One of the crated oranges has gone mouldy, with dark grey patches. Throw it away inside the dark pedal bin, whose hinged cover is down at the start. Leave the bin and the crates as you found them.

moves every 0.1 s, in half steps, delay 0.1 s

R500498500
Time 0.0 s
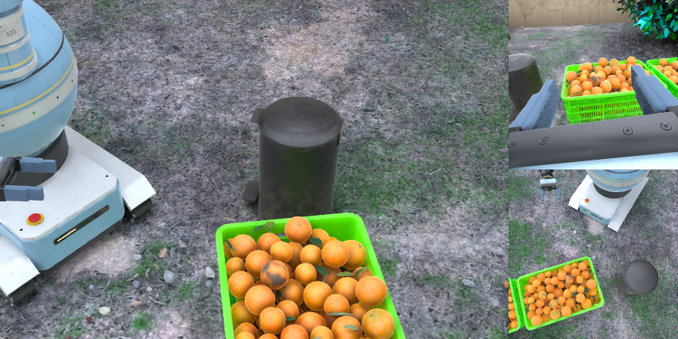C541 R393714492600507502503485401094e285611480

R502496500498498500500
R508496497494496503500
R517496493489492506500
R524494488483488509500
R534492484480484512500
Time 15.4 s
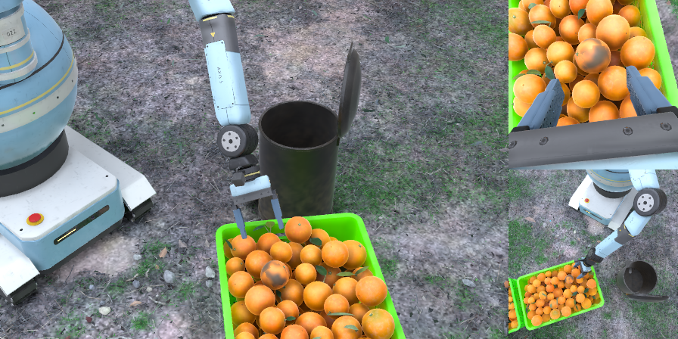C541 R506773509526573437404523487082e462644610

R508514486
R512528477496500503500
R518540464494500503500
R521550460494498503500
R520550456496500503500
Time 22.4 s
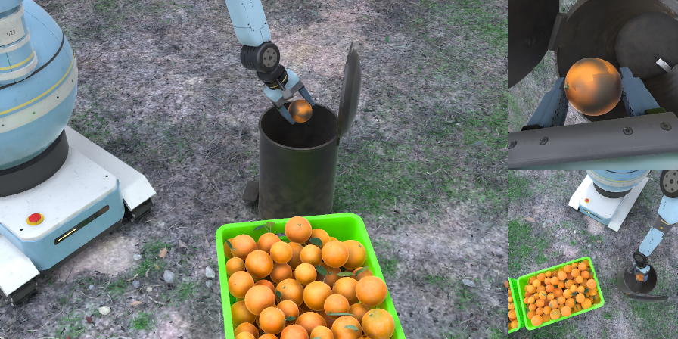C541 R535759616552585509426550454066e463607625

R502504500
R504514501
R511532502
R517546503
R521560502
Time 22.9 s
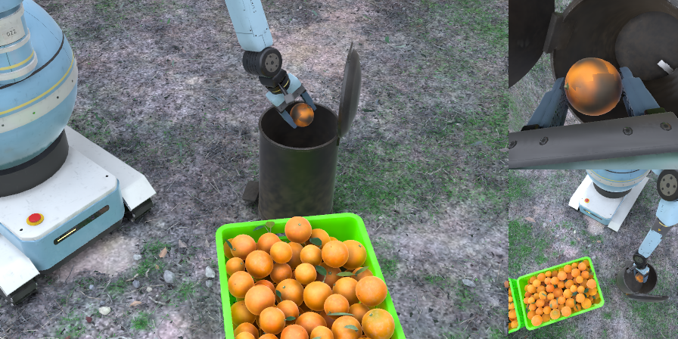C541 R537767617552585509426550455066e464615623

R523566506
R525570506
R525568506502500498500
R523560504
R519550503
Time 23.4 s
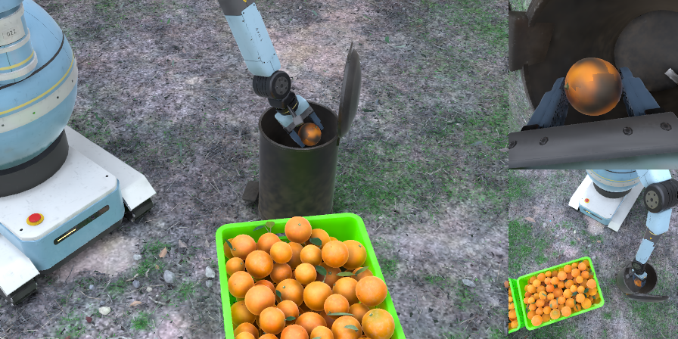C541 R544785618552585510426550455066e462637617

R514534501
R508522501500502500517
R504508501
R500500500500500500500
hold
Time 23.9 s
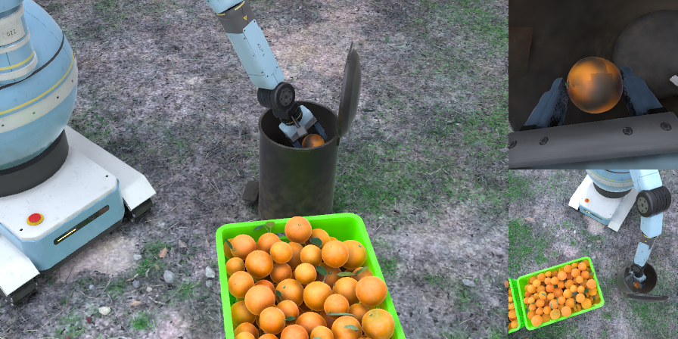C541 R546791618552585509426550455079e461645613

R498496500
hold
hold
hold
R496486501
R492472499
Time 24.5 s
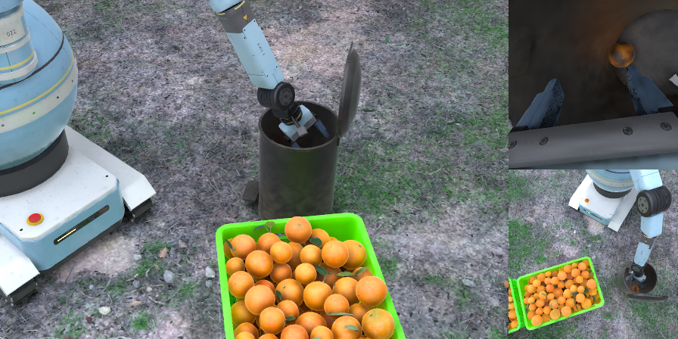C541 R546791618552585510426550455083e461643614

R483450497
R477432496
R471412495e513398526
R466402494500500500500
R473398497502502498500
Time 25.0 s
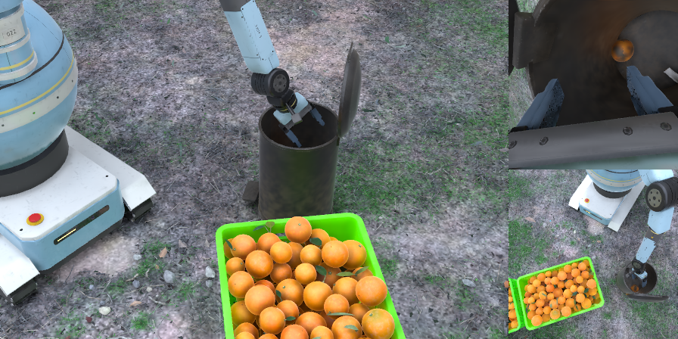C541 R540774617552585510426551455083e464620622

R486400499506506497497
R498400498511510492500
R508398499514514489497
R512394498516516489500
R511392494518520489497
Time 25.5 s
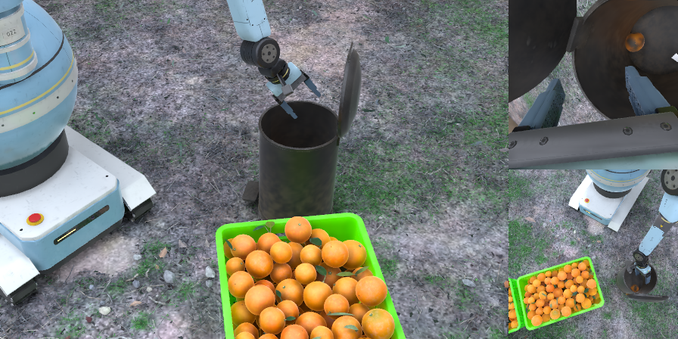C541 R539748616559580512427559467080e463595624

R509392492519522491500
R509390492517522495500
R510390488516524497500
R516394487514526499497
R528402489513528504500
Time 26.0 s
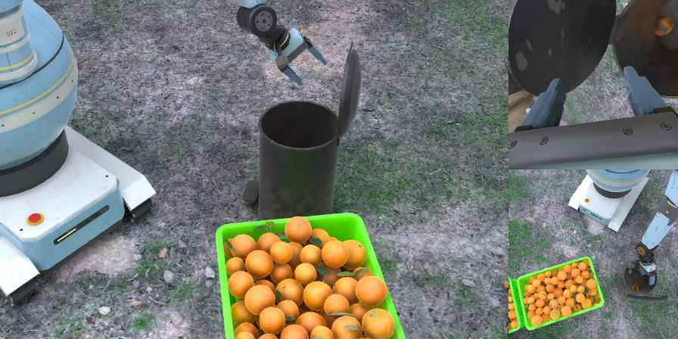C541 R541719614566574511426567493074e459571619

R541412491511528506500
R548432493509526506500
R550452495507524507500
R542474498505518505500
R531486501503510504500
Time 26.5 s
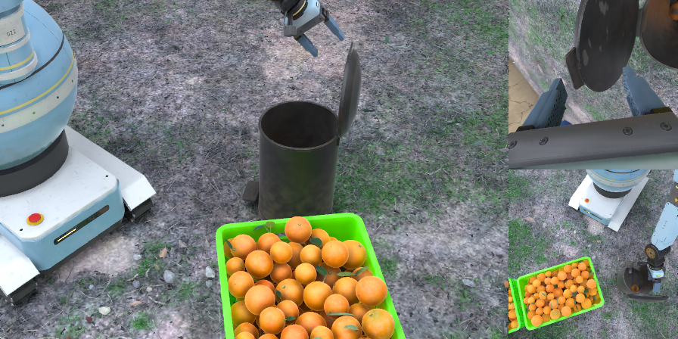C541 R553701612564577502424563517074e456561616

R516496499
R504496499500502500500
hold
hold
R504504499
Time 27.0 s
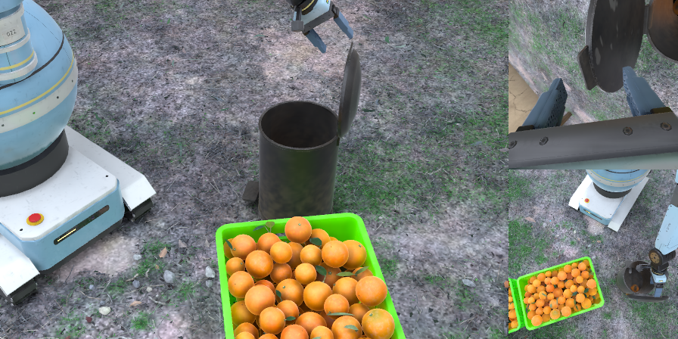C541 R556700612563578500424562520074e456562616

R510510500
R520522500
R527530503500500500497
R531534503
R529530501
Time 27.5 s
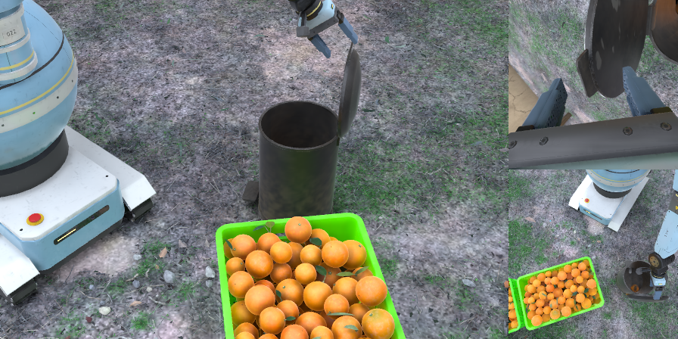C541 R561706612563578500424561520074e460571616

R522522500500500500497
R513512504500500500497
R497506505
R483500505500500498497
R461498509497500494500
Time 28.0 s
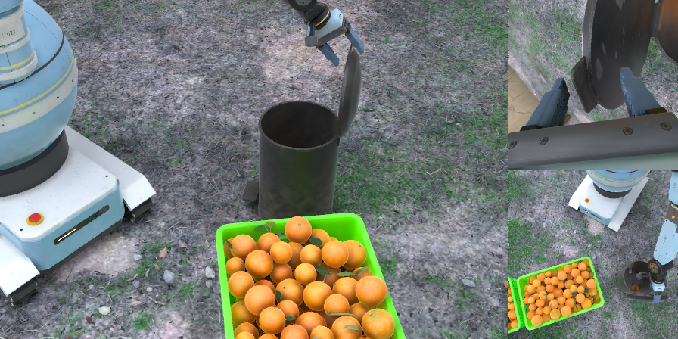C541 R564711612563578500424561520065e461575616

R440500517497500492497
R423506522499500492500e478482561
R411516522498500490500e477490563
R403524524496500491500e475502574
R403532524496500491500e475516576
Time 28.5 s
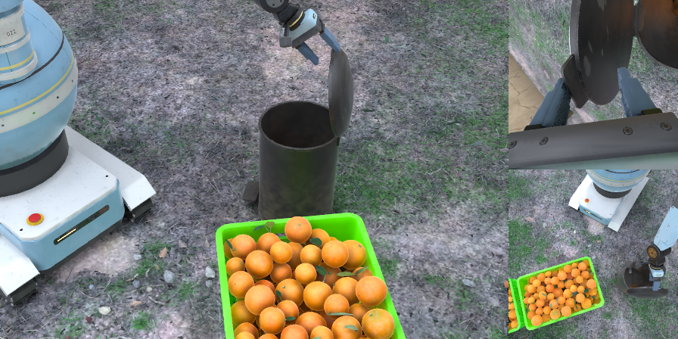C541 R545713617569573499429568518062e455572634

R407540523498500490500e478532571
R412550522498500490500e482546568
R420562520496500491500e485562564
R428570519496500491500e488576557
R436580516498500490500
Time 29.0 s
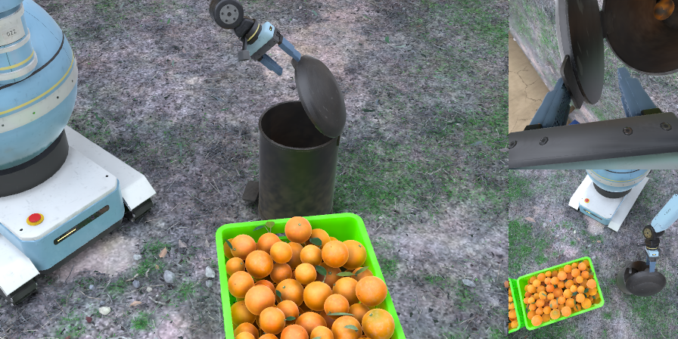C541 R522727623575566497435574516062e450585651

R446584514498500490500
R455588510496500491500
R463586511496500491500
R471578507499500492497
R479566506499500494500
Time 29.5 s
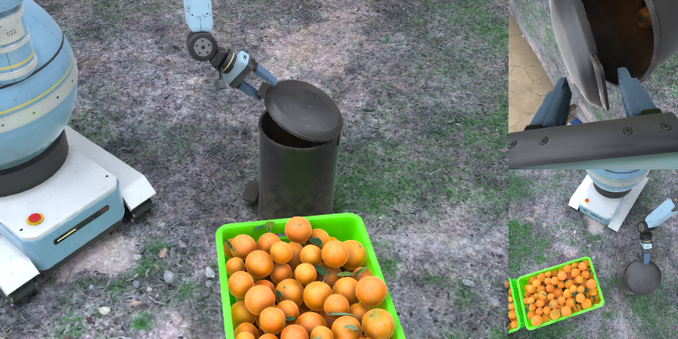C541 R509751626580559496442580515062e447612660

R486554502499500496500
R492542501499500496497
R496528501
R496520501500500498500
R498514502500500498500
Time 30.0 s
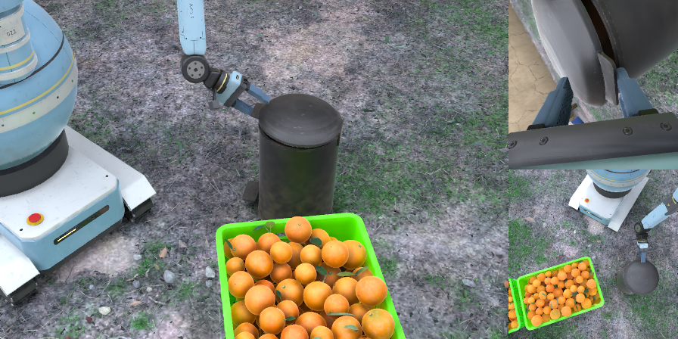C541 R506763627582556495445582514058e445624661

R500510500
R500506500
R500506500500500498500
R500506500
R500504500
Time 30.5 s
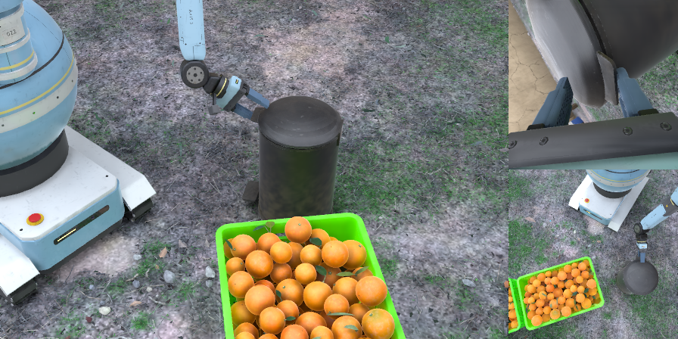C541 R506767627583555495446583514058e445628661

R500502500
hold
R498500500
hold
hold
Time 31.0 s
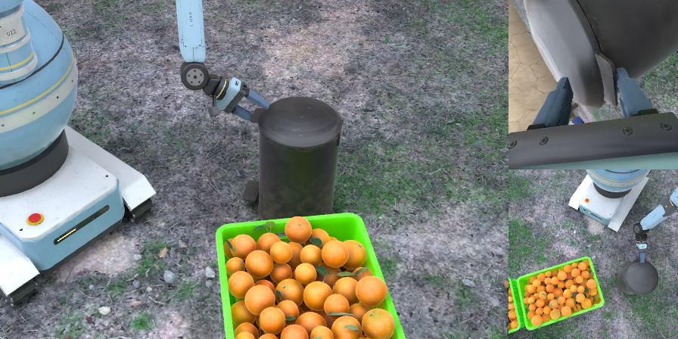C541 R506768627583555495446583514058e445629660

hold
R494494501500500500515
R484490501500500500526
R468480502
R456470502500500500536
R442454504
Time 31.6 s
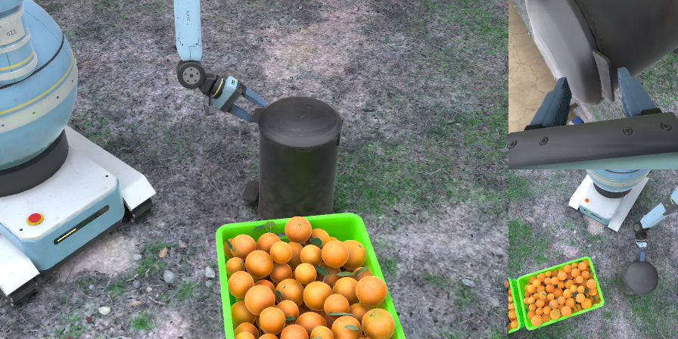C541 R501765627583555495446583514071e443625663

R434444504
R436444505
R446450504
R462462503
R476476500
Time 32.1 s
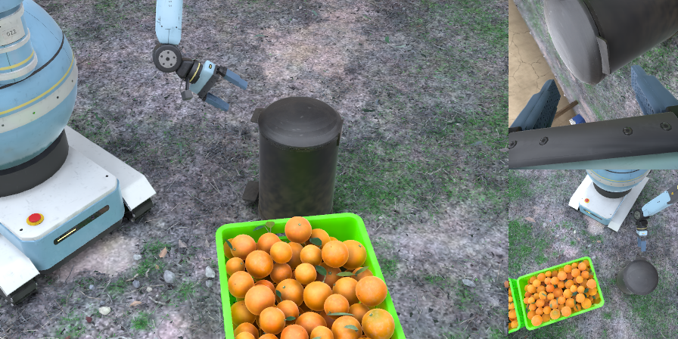C541 R485752628583555495446583514094e440614670

R490488500
hold
R500498500
hold
hold
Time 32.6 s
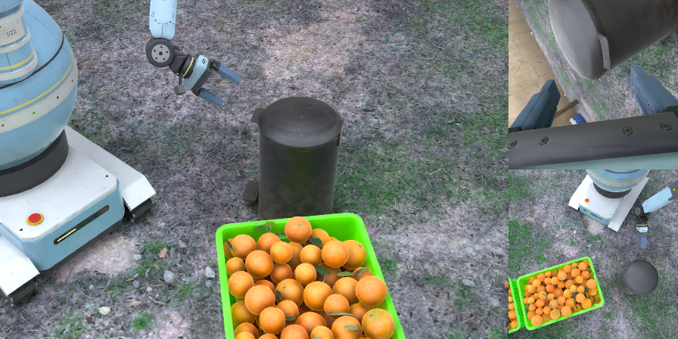C541 R483750628583555495446583514094e439613670

hold
hold
hold
hold
hold
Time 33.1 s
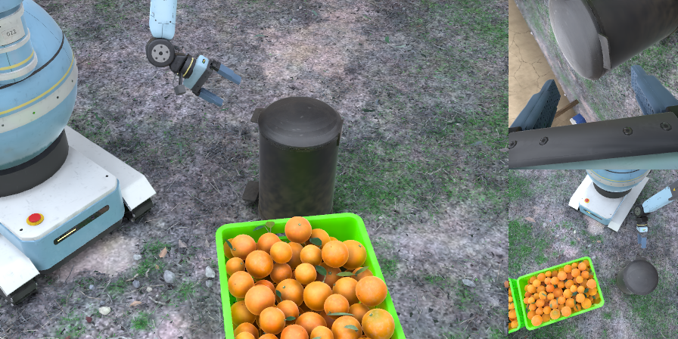C541 R483750628583555495446583514094e439613670

done
